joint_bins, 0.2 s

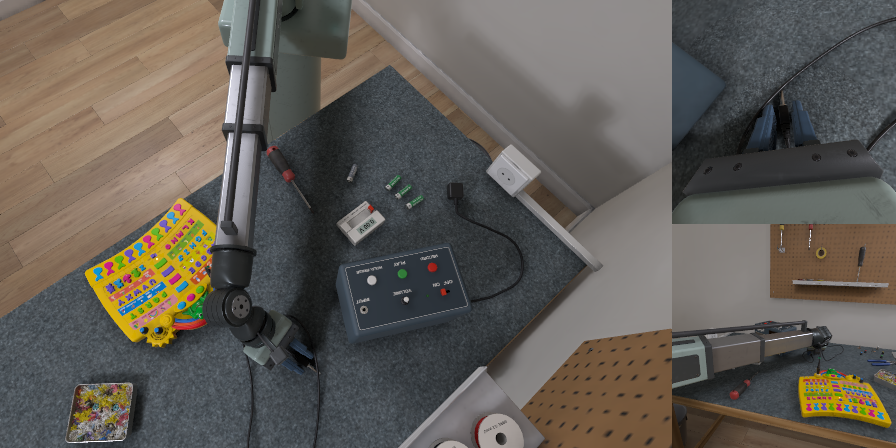R joints -4 87 133 211 39 -67 112, 960 195 22, 31 60 -73, 89 -46 0, 25. Camera 992 231 900, -36 1 -93, -9 99 5

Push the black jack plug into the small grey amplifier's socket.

128 128 128 128 128 128 128 68
